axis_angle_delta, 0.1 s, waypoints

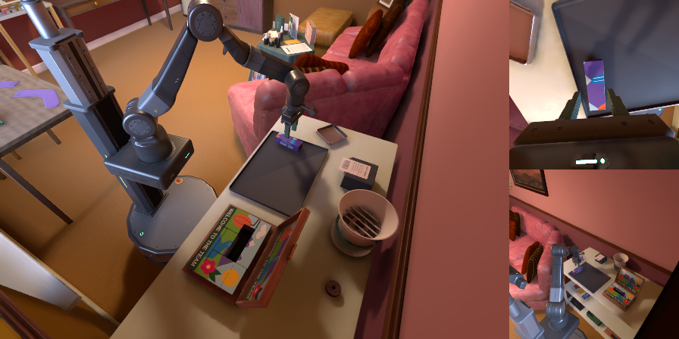R 599 245 78, 0 0 -100, -28 -96 0, 50. Base. Camera 722 -572 768, -22 62 -76, 94 33 0

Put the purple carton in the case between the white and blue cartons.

position: 0.0 -0.2 0.0
base: 0.0 0.0 0.0
